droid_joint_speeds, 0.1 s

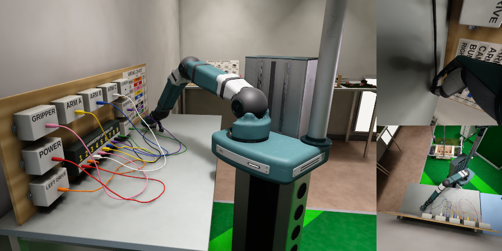R joints 94 68 70 -20 -65, -16 -780 12, -58 -54 -60, 68 -73 0, 11, tips 15 29 125, 15 66 125, 6 43 74. Torso joints 635. Base. Camera 715 514 491, -59 -75 -31, -78 62 -1

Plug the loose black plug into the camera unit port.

[0.00, 0.00, 0.00, 0.00, 0.00, 0.94, 0.000, 0.013, 0.000, 0.001, -0.016, 0.000, 0.000, 0.000, 0.000, 0.000, 0.000, 0.000, 0.00]
